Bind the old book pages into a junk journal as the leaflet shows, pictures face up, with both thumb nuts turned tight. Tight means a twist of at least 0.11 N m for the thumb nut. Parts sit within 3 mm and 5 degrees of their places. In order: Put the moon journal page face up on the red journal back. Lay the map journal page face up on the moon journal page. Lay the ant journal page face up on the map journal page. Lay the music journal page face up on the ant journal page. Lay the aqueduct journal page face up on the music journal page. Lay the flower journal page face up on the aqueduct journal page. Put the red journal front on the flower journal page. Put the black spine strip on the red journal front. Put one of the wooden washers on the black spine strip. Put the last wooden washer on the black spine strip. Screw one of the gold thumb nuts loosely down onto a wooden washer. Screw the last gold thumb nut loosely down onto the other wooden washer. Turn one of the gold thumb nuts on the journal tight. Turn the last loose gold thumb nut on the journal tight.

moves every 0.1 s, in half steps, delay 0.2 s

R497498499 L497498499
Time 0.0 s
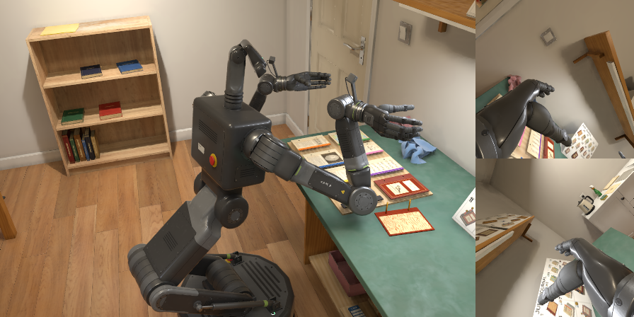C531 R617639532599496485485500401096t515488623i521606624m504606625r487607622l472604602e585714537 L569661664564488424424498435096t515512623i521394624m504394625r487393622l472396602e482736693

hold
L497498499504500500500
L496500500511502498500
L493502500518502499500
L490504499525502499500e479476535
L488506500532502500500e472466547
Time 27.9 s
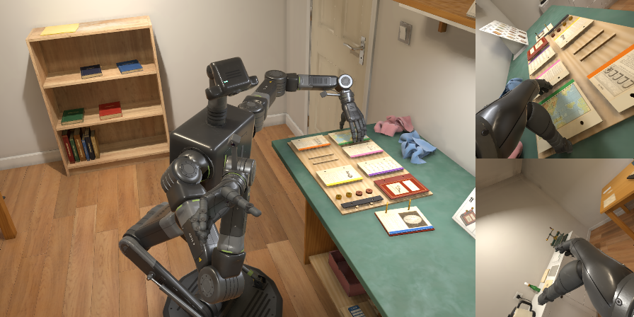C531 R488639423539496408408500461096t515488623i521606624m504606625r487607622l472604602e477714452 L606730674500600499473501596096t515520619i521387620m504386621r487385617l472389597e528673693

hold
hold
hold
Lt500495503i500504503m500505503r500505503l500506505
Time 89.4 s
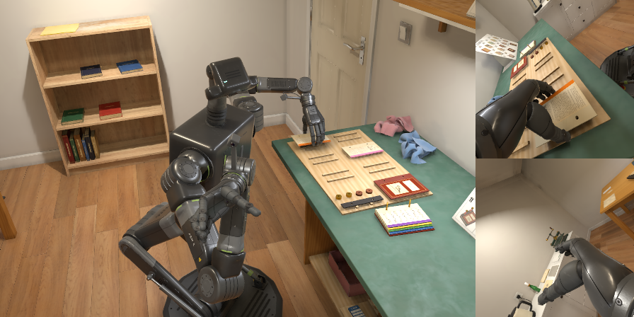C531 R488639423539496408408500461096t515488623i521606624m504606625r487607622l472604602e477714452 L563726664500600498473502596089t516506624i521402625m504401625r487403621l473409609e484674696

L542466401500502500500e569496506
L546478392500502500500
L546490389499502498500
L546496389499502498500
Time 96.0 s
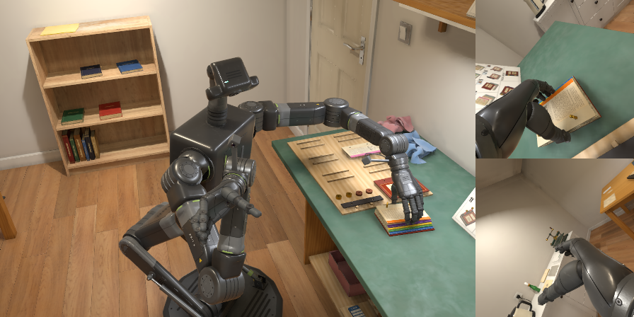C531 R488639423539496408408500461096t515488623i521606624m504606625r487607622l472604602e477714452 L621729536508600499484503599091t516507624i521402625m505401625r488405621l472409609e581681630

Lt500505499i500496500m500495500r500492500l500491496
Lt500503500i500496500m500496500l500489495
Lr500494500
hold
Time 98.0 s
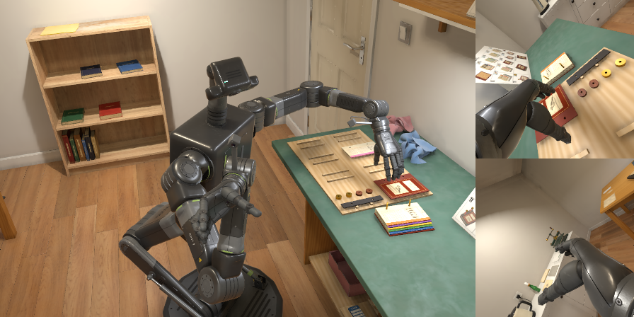C531 R488639423539496408408500460096t515488623i521606624m504606625r487607622l472604602e477714452 L618719587505600499479502598095t515508624i521399626m504398625r487398621l472398604e563677668

L494508620501498502500
L494508617501496502500
L494508617500496504500
L492508616500496504500
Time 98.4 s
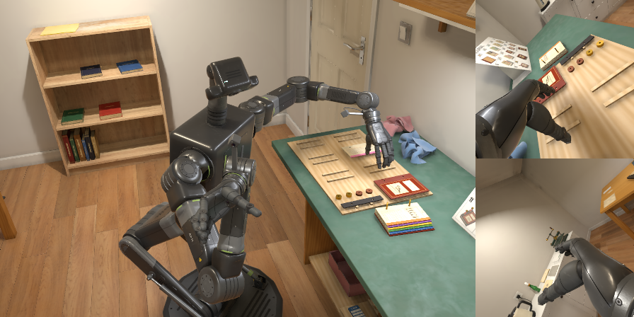C531 R488639423539496408408500460096t515488623i521606624m504606625r487607622l472604602e477714452 L616722615503600499476502597095t515508624i521399626m504398625r487398621l472398604e548675682

L492506613
L494508608501496502500
L496506584
L496504556501498502500
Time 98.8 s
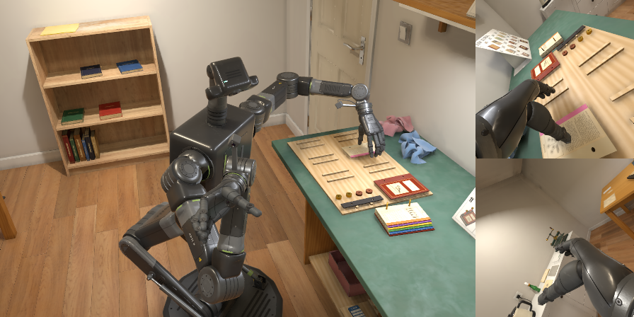C531 R489639423539496408408500460096t515488623i521606624m504606625r487607622l472604602e477714452 L615723635502600498474502597095t515508624i521399626m504398625r487398621l472398604e541674687

L497500530
L497498515
L499498505
L498498501
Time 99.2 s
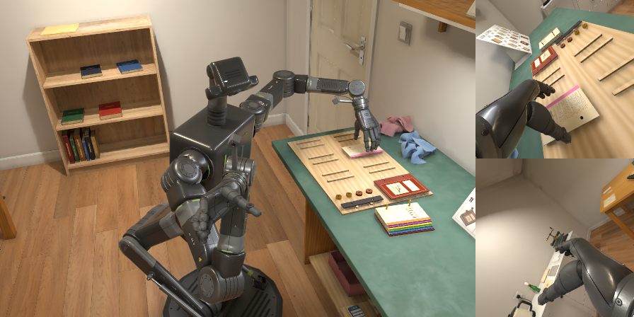C531 R488639423539496408408500460096t515488623i521606624m504606625r487607622l472604602e477714452 L614724646501600498473502596095t515508624i521399626m504398625r487398621l472398604e536672689

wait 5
L498496497
L500496496
hold
hold
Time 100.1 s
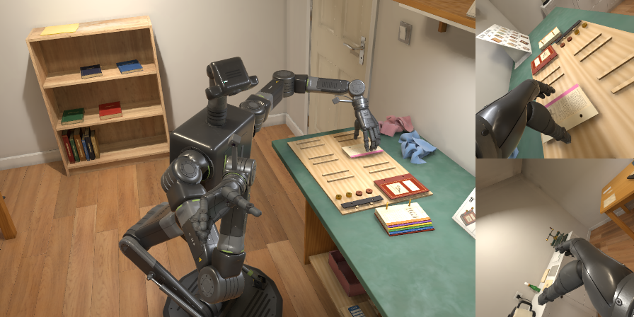C531 R488639423539496408408500461096t515488623i521606624m504606625r487607622l472604602e477714452 L614725646501600499473501596095t515508624i521399626m504398625r487398621l472398604e536672689

hold
L496510498
L497524495
L497530495
L498524497
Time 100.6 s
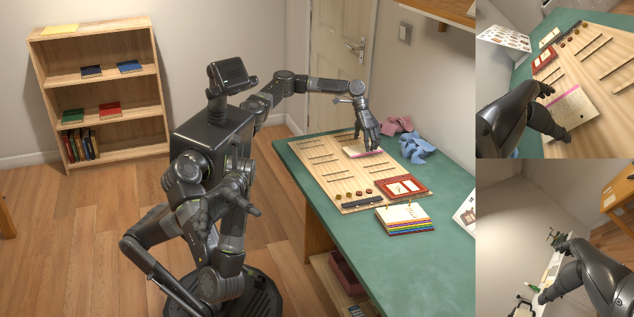C531 R488639423539496408408500461096t515488623i521606624m504606625r487607622l472604602e477714452 L614725646501600499473502596095t515508624i521399626m504398625r487398621l472398604e537673689

L497514499
L497508499
hold
hold
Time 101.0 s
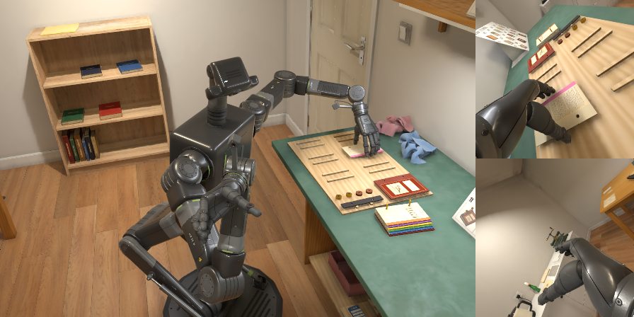C531 R489639423539496408408500461096t515488623i521606624m504606625r487607622l472604602e477714452 L614731645501600499473502596095t515508624i521399626m504398625r487398621l472398604e537673689

hold
Lt500495500i500503500m500505500r500506500l500501500
Lt500490500i500508500l500505503
Lt499494500i500508499m500506500r500506500
Lt499502500i500502499m500505500r500505500l500503502
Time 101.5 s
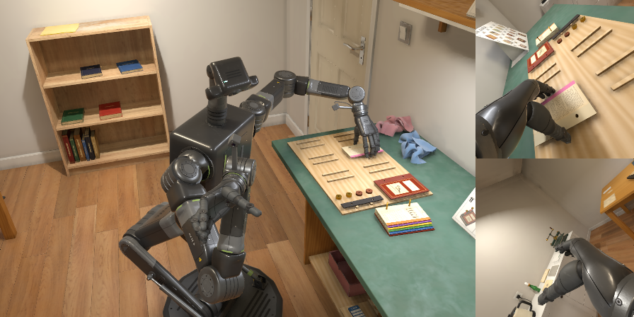C531 R488639423539496408408500461096t515488623i521606624m504606625r487607622l472604602e477714452 L614731645501600499473501596093t516507625i521400626m504399625r487399621l473399604e537673689

Lt500498500i500494499m500501500l500503501
Lt501493501i500497501l500503502
Lt500493500
hold
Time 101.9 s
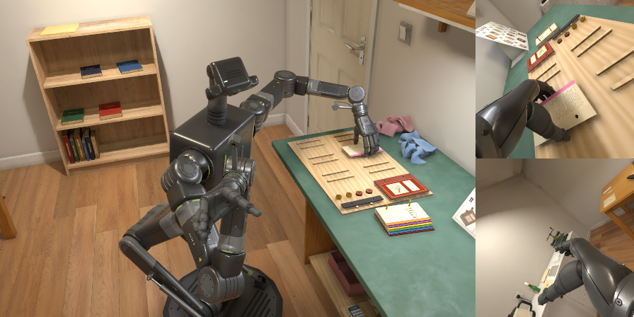C531 R488639423539496408408500461096t515488623i521606624m504606625r487607622l472604602e477714452 L614731645501600499473501596086t515504624i521401625m504405625r487406621l472404607e537673689

Lm500502500
hold
L499494498
Lt499496501
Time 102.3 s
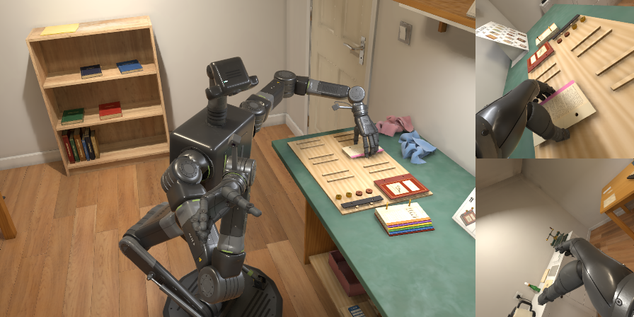C531 R488639423539496408408500461096t515488623i521606624m504606625r487607622l472604602e477714452 L614731645501600499473501596084t516502624i521402626m504404625r487405621l473408608e537673689

hold
L497496499
Lm500501500
L497494499
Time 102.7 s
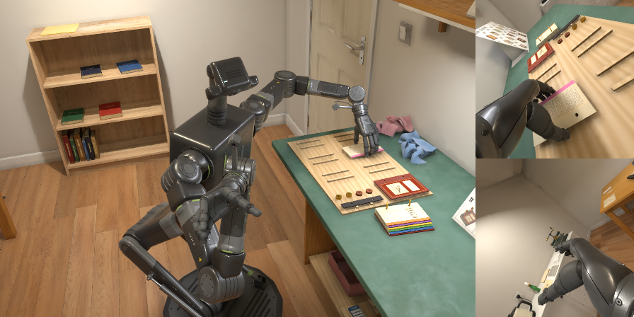C531 R488639423539496408408500461096t515488623i521606624m504606625r487607622l472604602e477714452 L614731645501600499473501596084t516502625i521402626m504404625r487405621l473408608e537673689

L499490498
L499484498
L497480499
L497478499
L497482499
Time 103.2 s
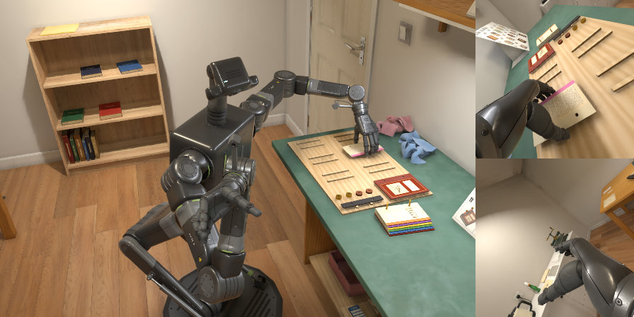C531 R488639423539496408408500461096t515488623i521606624m504606625r487607622l472604602e477714452 L614730645501600499473501596084t516502625i521402626m504404625r487405621l473408608e537673689

hold
hold
hold
L500484479
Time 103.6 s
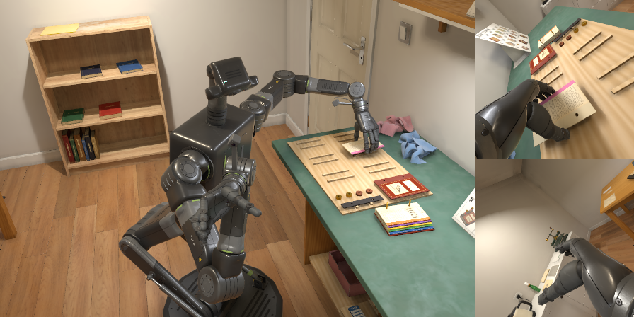C531 R488639423539496408408500461096t515488623i521606624m504606625r487607622l472604602e477714452 L614727645501600499473501596084t516502625i521402626m504404625r487405621l473408608e537672689

L501472458
L502462429500502500500
L502462413
L504472396500504500500
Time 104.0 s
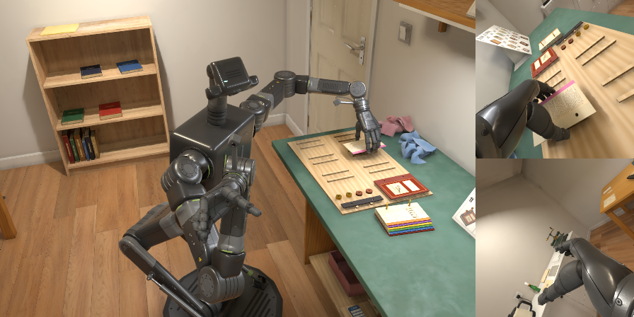C531 R488639423539496408408500461096t515488623i521606624m504606625r487607622l472604602e477714452 L615723640501600499473502596084t516502625i521402626m504404625r487405621l473408608e538673689

L505484393
L504492389498504501500t498496500
L504494389498504501500e556508458
L503496387500506500500e556500453
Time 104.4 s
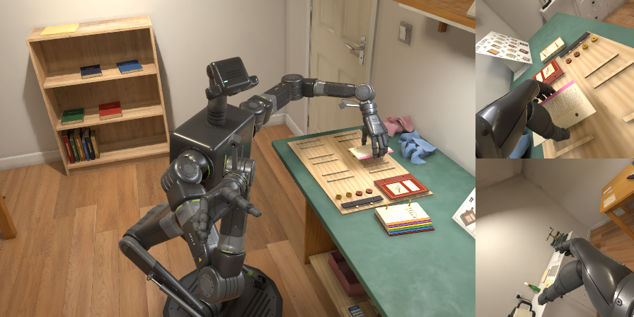C531 R489639423539496408408500461096t515488623i521606624m504606625r487607622l472604602e477714452 L616719617500600499476501597084t516502624i521402626m504404625r487405621l473408608e548676682

L503496390500506500500t499496501e556500449
L503498390t500496501e558506441
L504498391500504500500
L503498390500504500500
